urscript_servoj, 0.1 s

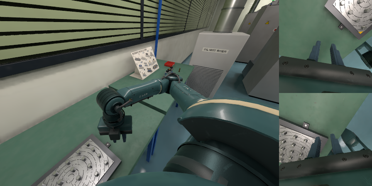R joints 75 41 -77 135 -96 100 129, 302 -121 111, 1 0 -100, -60 -80 0, 28. L joints 125 72 -121 133 -81 85 9, 322 274 150, -1 -1 -100, -76 -65 1, 28. Torso joints 402. Base. Camera 96 -56 495, 62 -52 -59, -64 -77 0
servoj([1.3146, 0.7133, -1.3407, 2.3492, -1.6749, 1.7491, 2.2469]) # right
rq_move(189) # right
servoj([2.1763, 1.2578, -2.1114, 2.3274, -1.4062, 1.4782, 0.1489]) # left
rq_move(189) # left
set_torso([0.402])
set_base([0.000, 0.000, 0.0000])

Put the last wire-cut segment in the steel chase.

halt
